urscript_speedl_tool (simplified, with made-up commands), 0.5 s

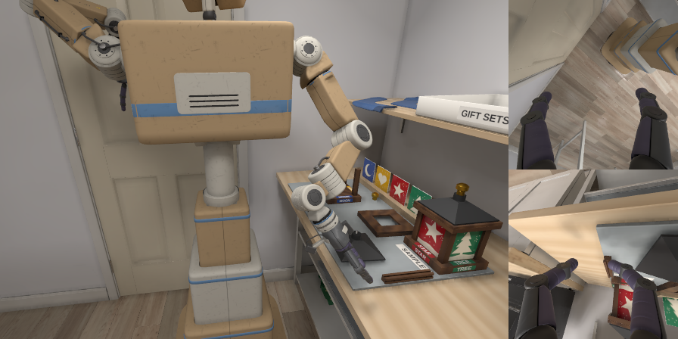R 273 476 514, 61 76 -23, 14 18 97, 46, tips 0 -32 146, 0 31 147. L -485 134 1031, 0 100 -1, 78 -1 -62, 126, tips 0 75 146, 0 -74 147. Base. Camera 543, 0 36 93, 100 1 0

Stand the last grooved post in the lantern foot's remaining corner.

right: speedl(in_tool([-0.088, 0.049, 0.096, -0.54, 0.04, -0.19]), a=5)
right: rq_move(161)
right: set_thumb([0.000, 0.000, 0.000])
right: set_index([0.000, 0.000, 0.000])
left: speedl(in_tool([0.000, 0.001, 0.000, 0.00, 0.00, 0.00]), a=5)
left: rq_move(0)
left: set_thumb([0.000, 0.000, 0.000])
left: set_index([0.000, 0.000, 0.000])
set_base([0.000, 0.000, 0.000])
